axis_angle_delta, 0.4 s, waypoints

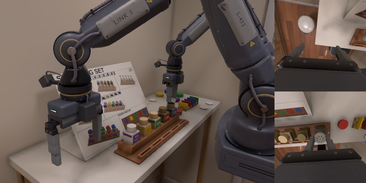R 410 -45 121, -1 0 -100, -6 -100 0, 40. L 398 516 157, 0 0 -100, 0 -100 0, 110. Base. Camera 59 808 427, 51 -81 -29, -84 -54 3

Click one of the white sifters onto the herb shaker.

right position: 0.0 -0.1 -0.5; rotation: 0.75 -0.65 0.07 0.2; gripper: 3.0
left position: 0.0 0.0 0.0
base: 0.0 0.0 0.0
